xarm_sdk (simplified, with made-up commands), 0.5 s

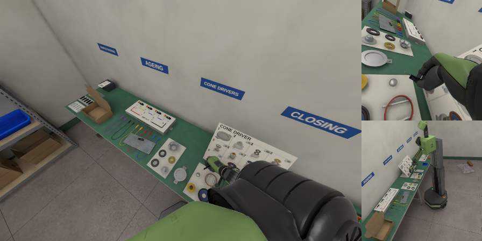R 275 -304 92, 17 2 -99, 99 -5 16, 3, tips 15 38 124, 24 56 125, 6 57 125, -10 42 59. Base. Camera 119 -34 857, 57 -28 -77, -44 -90 0
arm.set_servo_cartesian([274.8, -303.6, 92.2, 170.5, -1.6, 87.4])
arm.set_gripper_position(25)
arm.move_thumb(15.3, 38.5, 123.8)
arm.move_index(24.1, 56.2, 125.1)
arm.move_middle(6.4, 56.5, 125.0)
arm.move_ring(-10.0, 41.7, 59.0)
base.move(0.0, 0.0, 0.0)

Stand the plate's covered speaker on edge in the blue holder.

arm.set_servo_cartesian([275.0, -303.3, 92.2, 170.5, -1.5, 87.4])
arm.set_gripper_position(0)
arm.move_thumb(16.1, 44.4, 121.8)
arm.move_index(23.6, 53.8, 124.3)
arm.move_middle(6.1, 54.2, 124.1)
arm.move_ring(-10.0, 41.5, 59.1)
base.move(-0.1, 0.0, -18.4)
